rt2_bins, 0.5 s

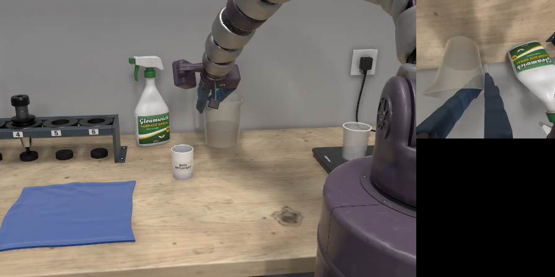R 843 206 119, 70 10 -71, -14 99 0, 6. Camera -405 329 487, 93 -10 -35, -11 -99 0

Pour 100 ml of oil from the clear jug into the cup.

0 128 128 128 128 128 128 255
